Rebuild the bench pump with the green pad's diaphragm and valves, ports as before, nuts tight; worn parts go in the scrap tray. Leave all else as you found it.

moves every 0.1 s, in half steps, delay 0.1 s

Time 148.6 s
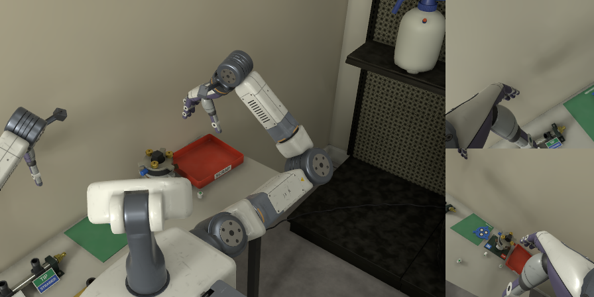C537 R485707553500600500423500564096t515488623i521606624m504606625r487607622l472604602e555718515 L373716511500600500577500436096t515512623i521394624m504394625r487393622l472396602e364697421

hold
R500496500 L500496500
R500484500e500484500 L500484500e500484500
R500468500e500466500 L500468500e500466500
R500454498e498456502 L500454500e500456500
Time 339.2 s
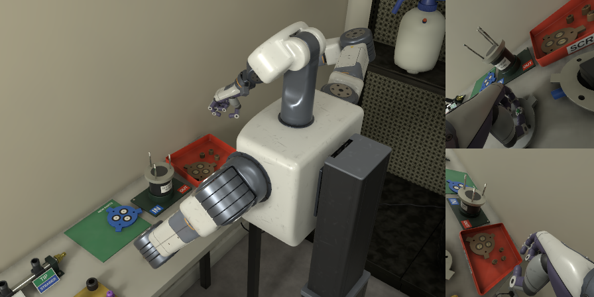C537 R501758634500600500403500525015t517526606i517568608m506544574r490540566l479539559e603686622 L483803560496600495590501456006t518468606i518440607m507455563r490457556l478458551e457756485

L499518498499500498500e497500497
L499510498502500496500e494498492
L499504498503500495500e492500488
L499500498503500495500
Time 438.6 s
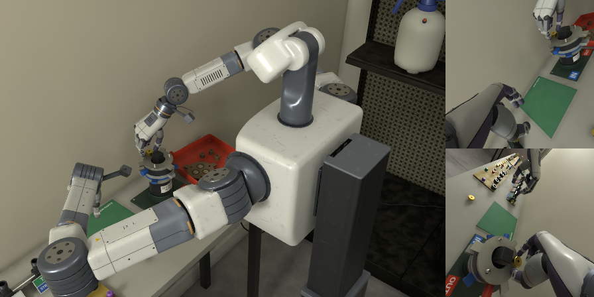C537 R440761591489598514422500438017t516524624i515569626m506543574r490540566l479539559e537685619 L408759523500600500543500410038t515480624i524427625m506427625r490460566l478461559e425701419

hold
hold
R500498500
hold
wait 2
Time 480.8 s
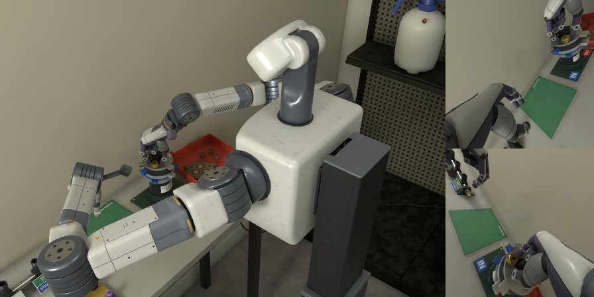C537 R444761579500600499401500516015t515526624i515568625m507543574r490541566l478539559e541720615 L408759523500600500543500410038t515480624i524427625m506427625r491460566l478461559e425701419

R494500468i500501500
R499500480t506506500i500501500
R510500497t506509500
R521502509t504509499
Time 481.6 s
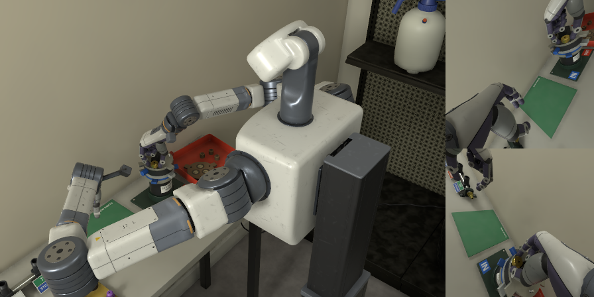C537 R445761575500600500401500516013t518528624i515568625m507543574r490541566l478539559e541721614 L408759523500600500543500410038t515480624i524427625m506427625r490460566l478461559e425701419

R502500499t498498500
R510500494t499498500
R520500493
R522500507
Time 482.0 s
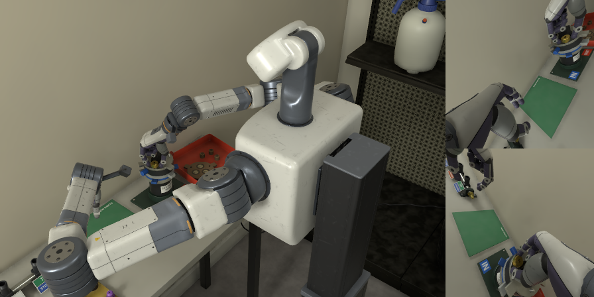C537 R446761575500600500401500516015t515526624i515568625m507543574r490541566l478539559e542721614 L408759523500600500543500410038t515480624i524427625m506427625r491460566l478461559e425701419

R514500525
R484502527i501492499e494488502
R453500516i501492499
R460500490i500497499
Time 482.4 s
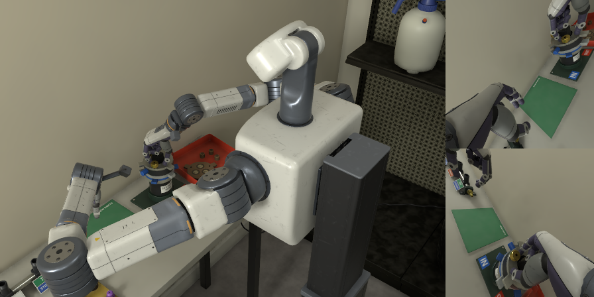C537 R447761578500600500401500516016t515525624i515570626m507543574r490541566l478539559e544720615 L408759523500600500543500410038t515480624i524427625m506427625r491460566l478461559e425700419

R483500470i499500500
R485500463t503504500
R482500466t506508500i500501501
R524500472t506512499
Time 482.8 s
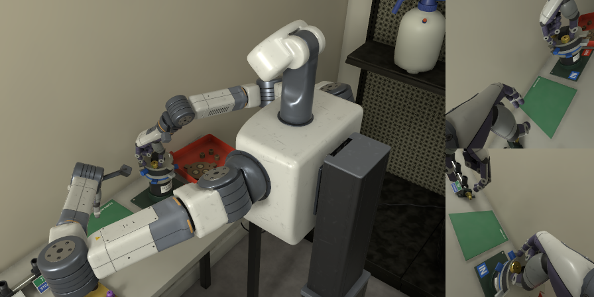C537 R441761575500600500401500516024t511516625i515568625m507543574r490541566l478539559e537720613 L408759523500600500543500410038t515480624i524427625m506427625r490460566l478461559e425700419

R568502484t503511499
R552500506t500503500
R511498525t499499500
R498500538t498497500i499499499
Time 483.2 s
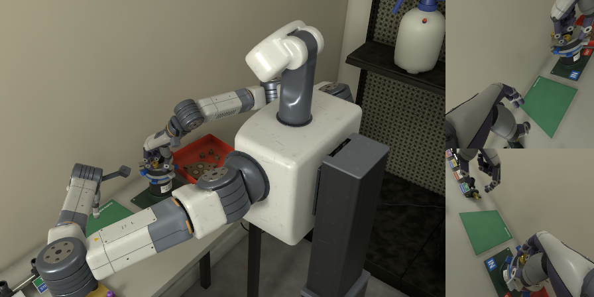C537 R449761571499600500401500516013t517528624i516569626m507543574r490541566l478539559e542722614 L408759523500600500543500410038t515480624i524427625m506427625r491460566l478461559e425700419

R500502547
R480502541i498493498e494486505
R454500520i500491498
R463498490i500497500
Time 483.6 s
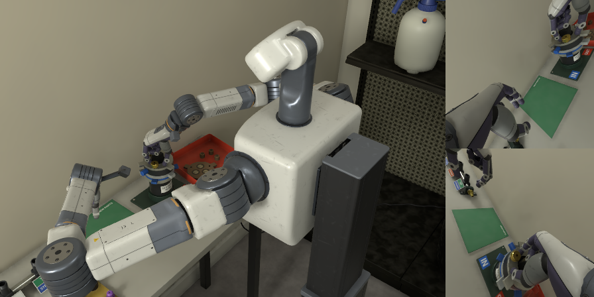C537 R447762578500600500401500516016t515525624i515570625m507543574r490541566l478539559e544720616 L408759523500600500543500410038t515480624i524427625m506427625r491460566l478461559e425701419

R482500466i500500501
R483500462
R482500466t506507500
R523500475t506511499
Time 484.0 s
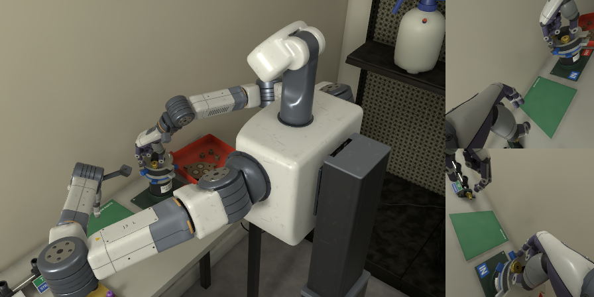C537 R441761574500600500401500516025t511516625i515569626m507543574r490541566l478539559e537720613 L408759523500600500543500410038t515480624i524427625m506427625r491460566l478461559e425701419

R568500484t503511499
R552500506t500503500
R511498525t499499500
R497502539i500498499
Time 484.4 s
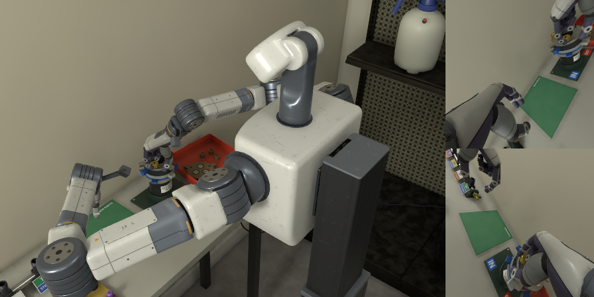C537 R449761571499600500401499516014t517528624i515570626m507543574r490541566l478539559e542722614 L408759523500600500543500410038t515480624i524427625m506427625r491460566l478461559e425701418

R500502547t499498500e519486513
R479504544i498494498e495486504
R457502526i499491498
R462498493i500497500
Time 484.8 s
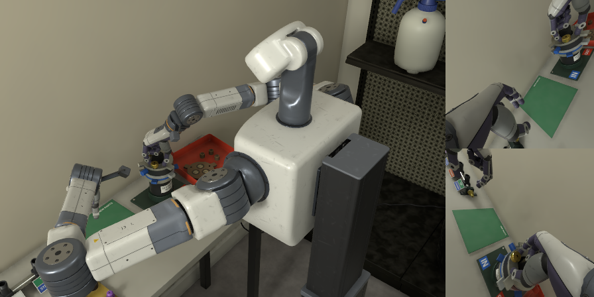C537 R447762578500600500401500516016t515526624i515570625m507543574r490541566l478539559e544720616 L408759523500600500543500410038t515480624i524427625m506427625r491460566l478461559e425701419

R482498466i501500501
R482500460i500501501
R482500463t508504500
R524498469t511511500
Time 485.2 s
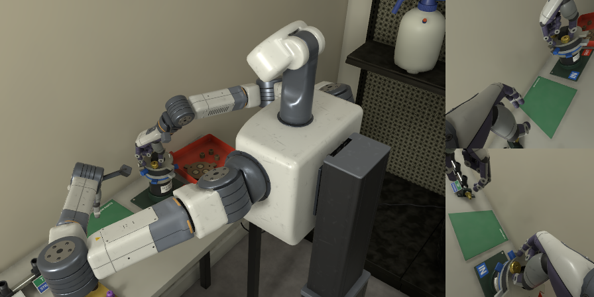C537 R441761575500600500401500516025t507516625i515568626m507543574r490541566l478539559e537720613 L408759523500600500543500410038t515480624i524427625m506427625r491460566l478461559e425701419

R567500480t508514499
R551502504t502505499
R511500525t498500500
R497500539t498498500
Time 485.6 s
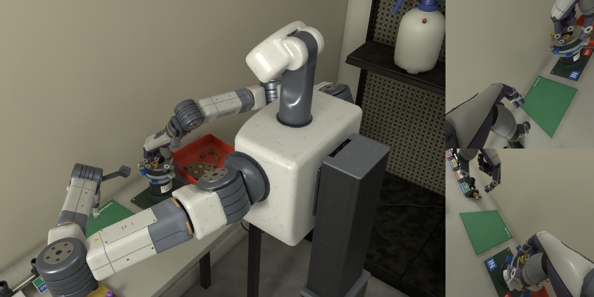C537 R449761571499600500401500516014t518527624i515569626m507543574r490541566l478539559e542722614 L408759523500600500543500410038t515480624i524427625m506427625r491460566l478461559e425701418

R499500548t498498500e517484514
R476500552i498501499
R453502547i496499499
R464502501
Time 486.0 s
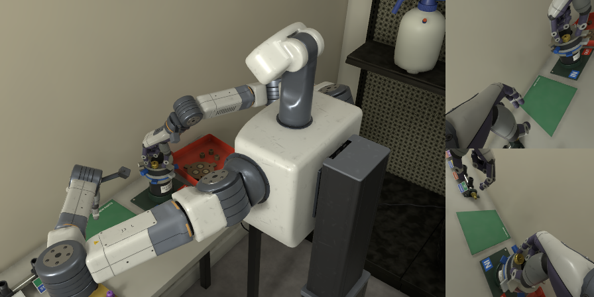C537 R446761577500600500401500515016t515526624i516571626m507543574r490541566l478539559e543720616 L408759522500600500543501410038t515480624i524427625m506427625r490460566l478461559e425701418

R485500470i500499500
R497498466
R499498474t505502500
R509500495t507507500
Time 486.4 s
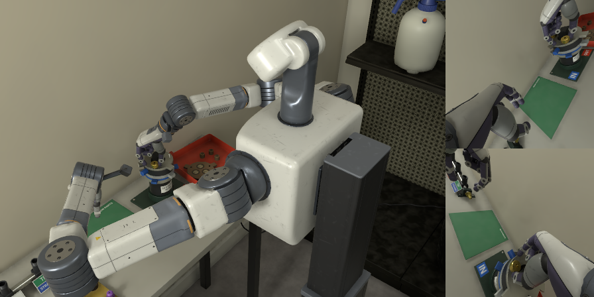C537 R442761575500600500401500516021t510520624i515568625m507543574r490541566l478539559e539720613 L408759523500600500543500410038t515480624i524427625m506427625r490460566l478461559e425701419

R519502510t505507500
R516502513t503505500
R507500505t501503500
Rt498499500
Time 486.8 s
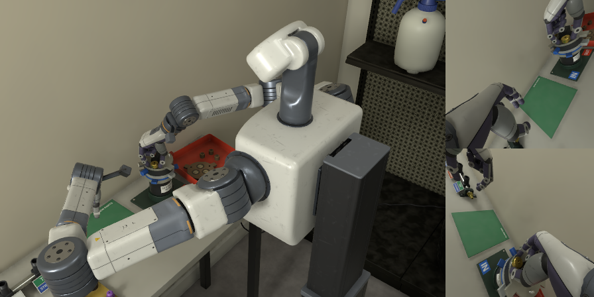C537 R445761576500600500401500516014t517526625i515568625m507543574r490541566l478539559e541720614 L408759523500600500543500410038t515480624i524427625m506427625r490460566l478461559e425701419

hold
R502500499
R510500494
R520500493
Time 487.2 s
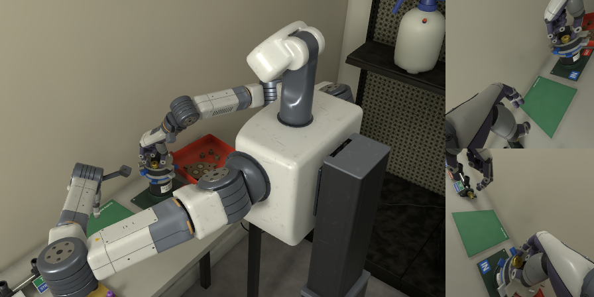C537 R445761575500600500401500516015t516526625i515568625m507543574r490541566l478539559e541720614 L408759523500600500543500410038t515480624i524427625m506427625r490460566l478461559e425701419

R522500507
R515502524
R484502527i500492499
R455502518i500491499e465490490
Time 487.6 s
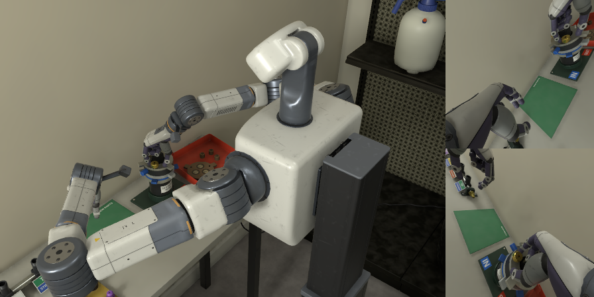C537 R448761577500600500401500516019t515526625i515575626m507543574r490541566l478539559e544720616 L408759523500600500543500410038t515480624i524427625m506427625r490460566l478461559e425701419

R459498492i500497500
R484500472i500501500
R497500469
R499500480t505507499
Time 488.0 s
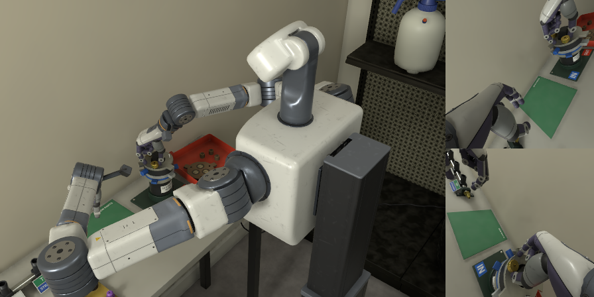C537 R442761577500600500401500516021t511519625i515567625m507543574r490541566l478539559e539720614 L408759523500600500543500410038t515480624i524427625m506427625r490460566l478461559e425701419

R507498496t506509499
R519500507t504509499
R516500510500494500500t503508499
R508500506500484500500t501505499
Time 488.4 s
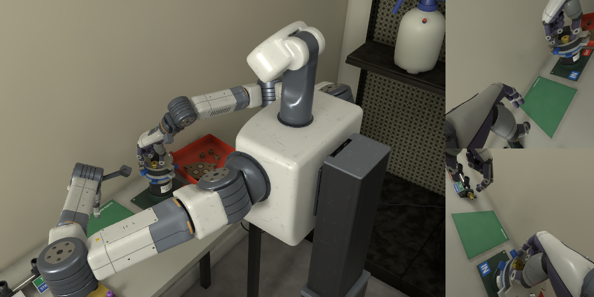C537 R444761575500600500401500516016t517525625i515568625m507543574r490541566l478539559e540720614 L408759523500600500543500410038t515480624i524427625m506427625r490460566l478461559e425701419

R501498502500474500500t499499500
R500500500500466500500t498498500
R500500500500464500500t497497500
R500500500500464500500
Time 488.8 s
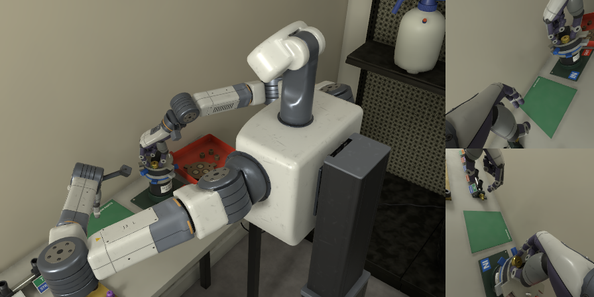C537 R445761576500600500400500498014t517527624i515568625m507543574r490541566l478539559e543719616 L408759523500600500543500410038t515480624i524427625m506427625r490460566l478461559e425701419

R500500500500468500500t499499500
R500500500500472500500
R500500500500480500500e501488504
R500500500498486501500
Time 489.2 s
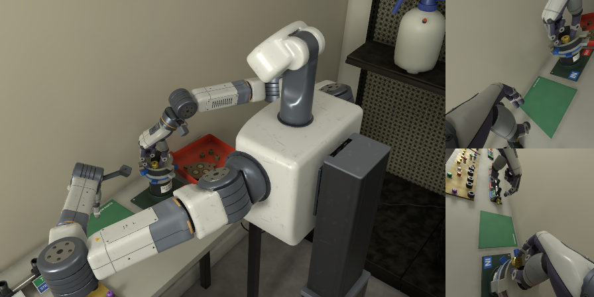C537 R445761576500600500403500474015t515525624i515568625m507543574r490541566l478539559e543717617 L408759523500600500543500410038t515480624i524427625m506427625r490460566l478461559e425701419

hold
hold
hold
Rt500504500i500495500
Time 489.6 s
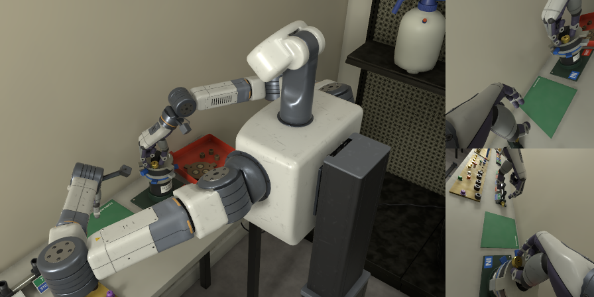C537 R445761576499600500405499468015t515525624i515568625m507543574r490541566l478539559e543716617 L408759523500600500543500410038t515480624i524427625m506427625r490460566l478461559e425701419

hold
Rt500504500i500495500
Rt500501500i500495500
Rt501510498i502489497m500500499r500500499
Rt502522493i504478492m500500497r500500497l501500497
Rt504531487i506470485
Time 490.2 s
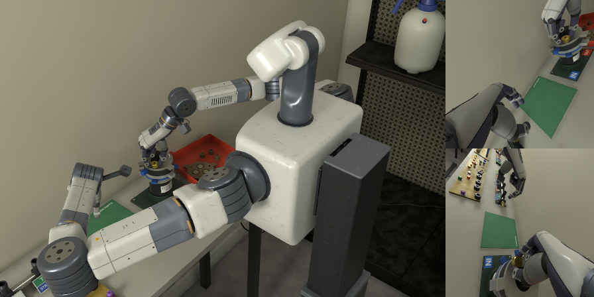C537 R445761575499600500405499468010t515529624i515564626m507543574r490541566l478539559e543716617 L408759523500600500543500410038t515480624i524427625m506427625r490460566l478461559e425701419

Ri505471486m500500497r500500497
R500498500500506500500t503531487i505470486m500500497r500500497l501501498
R500498500500520500500m500500497l501501498
R502500499500532500500m500500497r500500497l500500498
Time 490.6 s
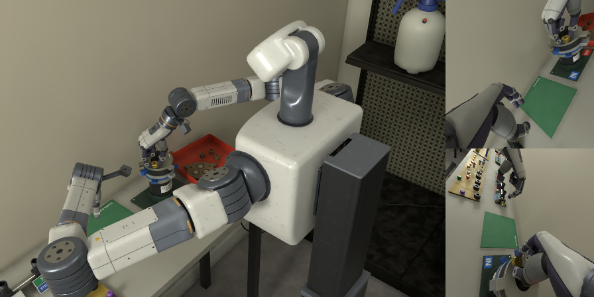C537 R445761576500600500405499470007t515531624i516562625m507543570r490541562l479539556e543716617 L408759523500600500543500410038t515480624i524427625m506427625r490460566l478461559e425701419

R502500499502536499500t504531487m500500497l500500498
R500500500502538499500t506531487m500500497r499500497l500500498
R500500500500538500500
R500498500500540500500t509531487m500500497r500501498l500501498
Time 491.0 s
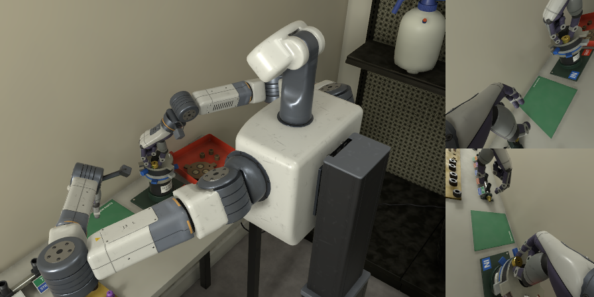C537 R445761575500600500400500495007t511531624i517562625m507543566r490540559l479540553e543718616 L408759523500600500543500410038t515480624i524427625m506427625r490460566l478461559e425701419

R501498502500540500500
R500500503500540500500t513530487m500501498r500501499l500501499
R500500503500540500500
R501498502502540499500t514531487i503470486m500501499r499501499e476504487
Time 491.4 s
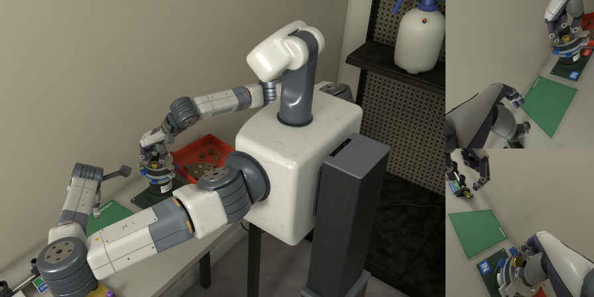C537 R445761575500600500403500524006t509531623i518562625m507544563r490541557l479541551e540721614 L408759523500600500543500410038t515480624i524427625m506427625r490460566l478461559e425701419

R501500502502540499500
R501500502500534500500t515531487r500501499
R501498502500524500500
R501498502502516499500t517532486i504471486r500501499
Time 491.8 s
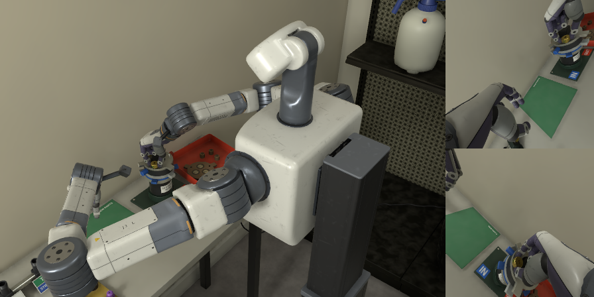C537 R445761575499600500413500550007t509531623i517562625m507545562r490542556l478541551e536723611 L408759523500600500543500410038t515480624i524427625m506427625r490460566l478461559e425701419

R501500502500514497500
R501500502499514498500
R503500500500514500500
R500500500500496500500
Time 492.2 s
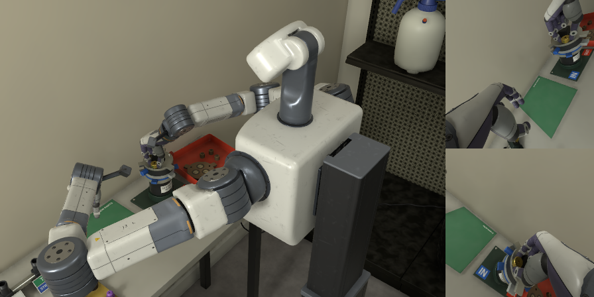C537 R445761575500600500419500559008t511530624i516562625m507545562r490543556l478541551e533723609 L408759523500600500543500410038t515480624i524427625m506427625r490460566l478461559e425701419

R500500500
Rt515533485i505472487
hold
hold
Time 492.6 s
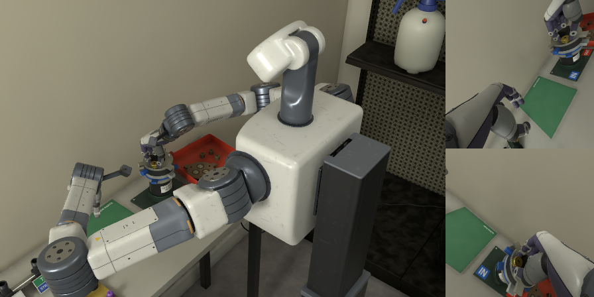C537 R445761576500600499418500557008t513530624i516562625m507545562r490543556l478541551e534723609 L408759523500600500543500410038t515480624i524427625m506427625r490460566l478461559e425701419

Rt509520493i502482493
Rt502503499i500497499
Rt500498500i500502500
Rt500497500i500503500
Rt501492500i500507500m500500502r500499501l500499501
Rt502493500i499508500m500499506r500499502l501498503
